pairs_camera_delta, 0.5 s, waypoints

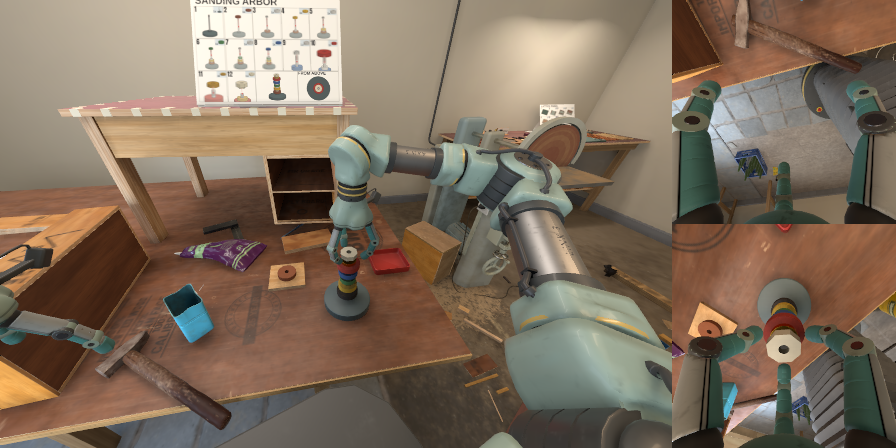R 32 66 544, -1 84 55, 29 53 -80, 55, tips 0 -36 147, 31 18 147, -31 18 147. L -401 189 286, 0 84 55, 91 -23 35, 142, tips 0 82 147, 71 -41 147, -71 -41 147. Base. Head -25 33. Camera 1301, 0 -84 -55

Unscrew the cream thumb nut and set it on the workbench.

R: position x=+0 y=+0 z=+0 rotation rx=-0.2 ry=+61.0 rz=+40.0 grip=-1 thumb thumb_x=+0 thumb_y=+0 thumb_z=+0 index index_x=+0 index_y=+0 index_z=+0 middle middle_x=+0 middle_y=+0 middle_z=+0 | L: position x=+0 y=+0 z=+0 | base forward=+0 left=+0 turn_left=+0.1
